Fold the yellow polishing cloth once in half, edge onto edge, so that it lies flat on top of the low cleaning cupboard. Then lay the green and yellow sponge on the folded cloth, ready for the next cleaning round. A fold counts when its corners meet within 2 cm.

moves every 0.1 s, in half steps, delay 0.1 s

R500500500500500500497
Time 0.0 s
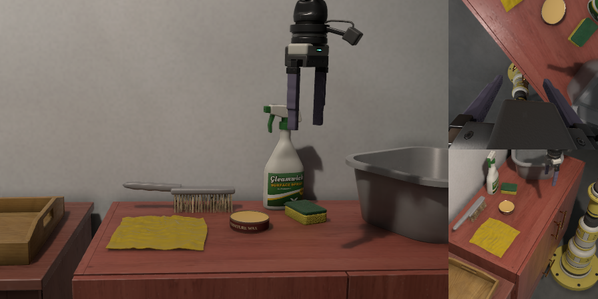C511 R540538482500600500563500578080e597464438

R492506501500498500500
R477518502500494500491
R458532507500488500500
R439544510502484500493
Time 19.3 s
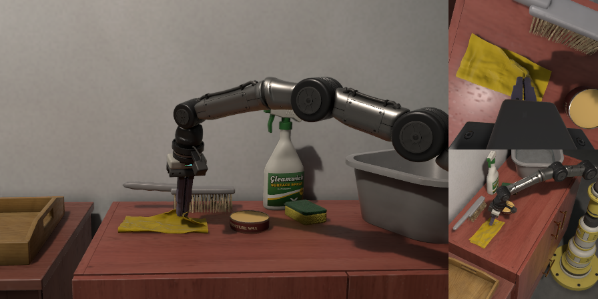C511 R478596532490596525595502531002e543524474

R503498505498478498500
R503496505498472498500
R505496507498468498500
R505498507499466496500
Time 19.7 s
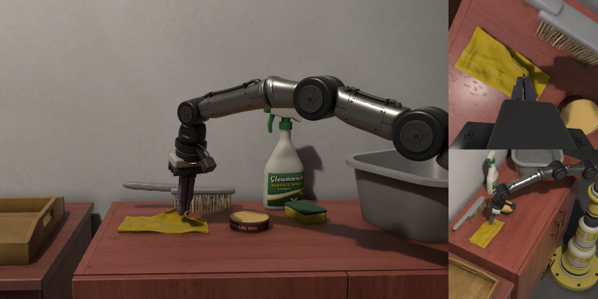C511 R479596533487597522588500548002e545524475

R505498507497466495500
R505498507497466495500
R505498507499464496500
R505498507498464498500
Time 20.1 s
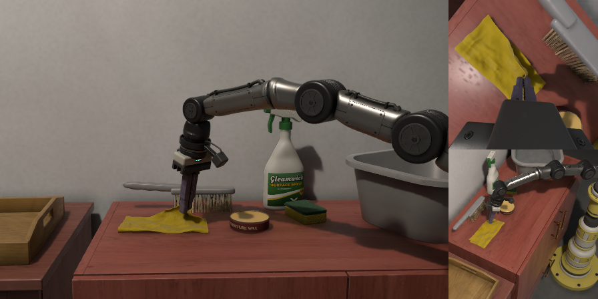C511 R480595534486598517572499569002e546525478

R505498509498466498500
R505500509500466498500
R505502509500464500500
R505502509502464500500
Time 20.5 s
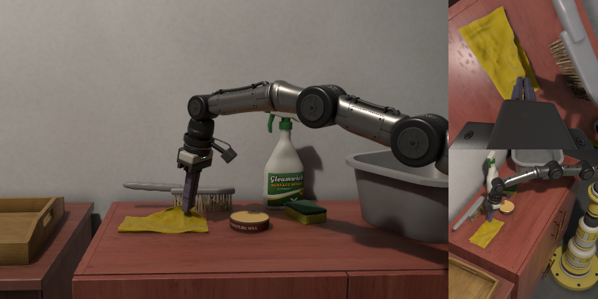C511 R481595536483598512551498586002e547528481

R505506509502464500500
R505506509502464500500
R507506509502466500500
R505504509502466502500
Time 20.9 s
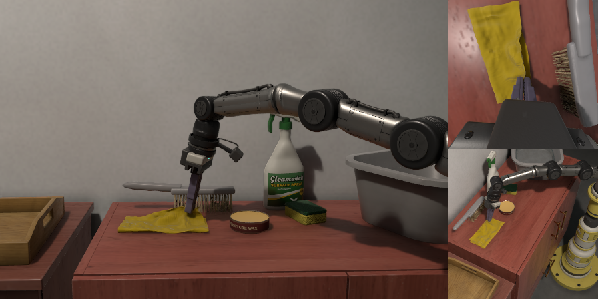C511 R482596538480598508525497597002e548530484

R505512509499468504500
R505520509497472506500
R505518509495478505500
R503512507497486506500
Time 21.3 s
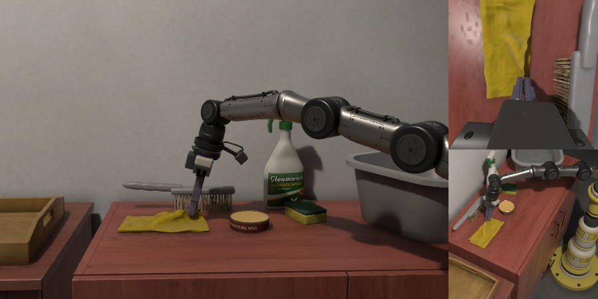C511 R484599540476597502503499600002e550534487

R502506502499492504500
R500500500
hold
hold
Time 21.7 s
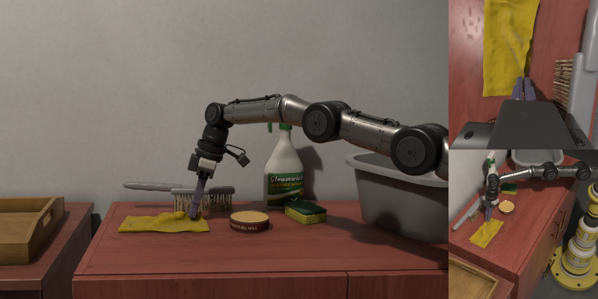C511 R484600540474596500498500600002e551536489

R497498493
R495498485
R495502483
R498506487
R499504492
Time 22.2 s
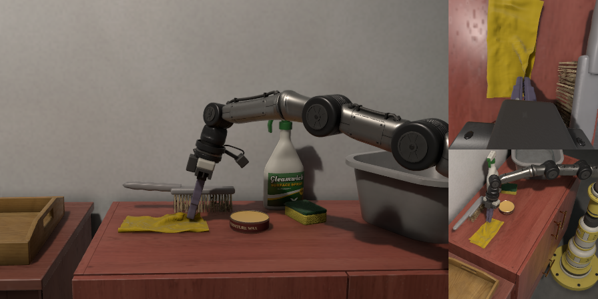C511 R483600538474596500498499600002e551532487

hold
hold
hold
R501500508
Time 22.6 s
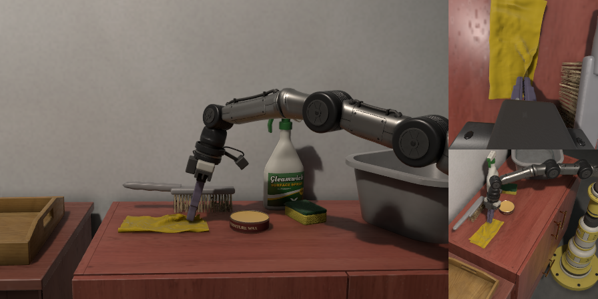C511 R483601537474596500498499600002e551531486

R502500514
R502502514
R500504512
R501504508
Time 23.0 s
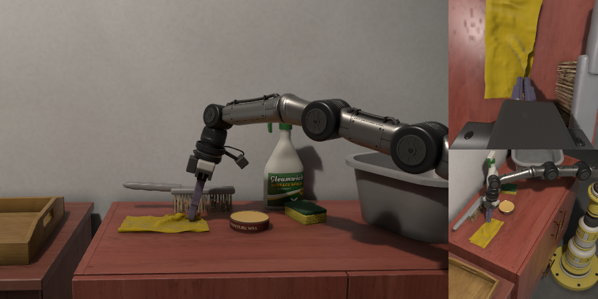C511 R483601540474596500498500600002e551535488

R502504502
R498502498
R499500492
R498500487
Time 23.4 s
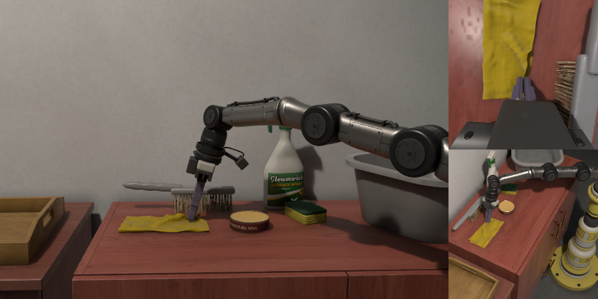C511 R483602540474596500498500600002e551537488

R498500486
R500502488
R500500490
hold
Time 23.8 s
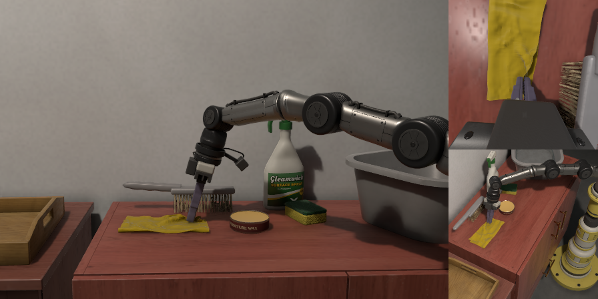C511 R483602537474596500498499600002e551532487

hold
hold
hold
R500500500500500500518
hold
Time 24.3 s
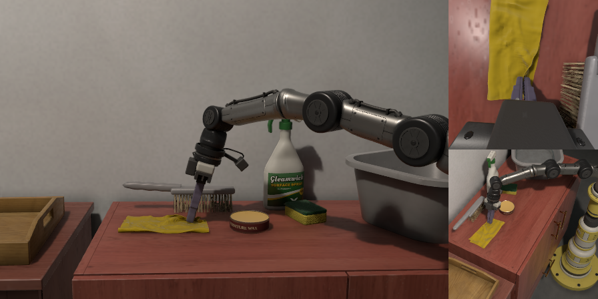C511 R483602537474596500498499600002e551531486

hold
hold
R502490500
R504470501
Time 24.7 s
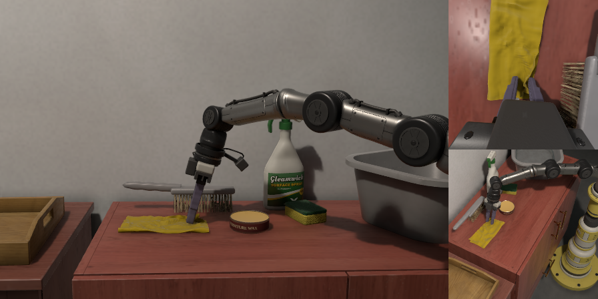C511 R483601537474596500498500600020e551531486

R506458501500500500504
R506458501
R504468501
hold
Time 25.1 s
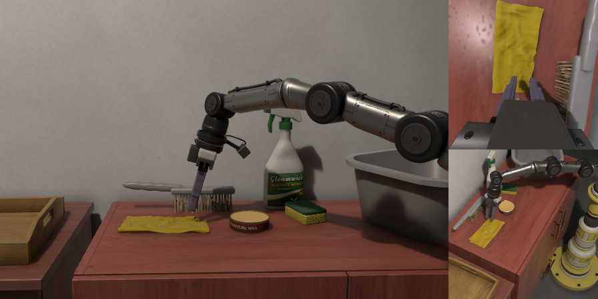C511 R484593537474596500498499600024e552527486

hold
hold
R500500500
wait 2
R511494498500508500503
R525486496500514500508
